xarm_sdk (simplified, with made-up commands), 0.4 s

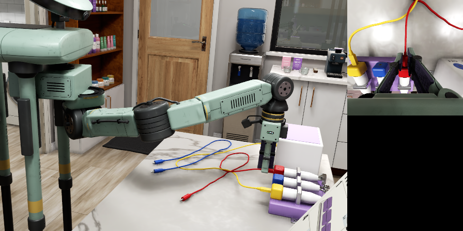R 811 -126 924, -1 0 -100, 23 97 0, 11. Base. Camera 563 -1157 1375, -3 96 -29, 100 5 5
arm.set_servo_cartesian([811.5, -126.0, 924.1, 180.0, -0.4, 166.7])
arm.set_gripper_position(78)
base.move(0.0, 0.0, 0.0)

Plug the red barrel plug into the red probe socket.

arm.set_servo_cartesian([810.4, -125.7, 925.1, 180.0, -0.4, 166.7])
arm.set_gripper_position(185)
base.move(-0.2, 0.0, 0.0)
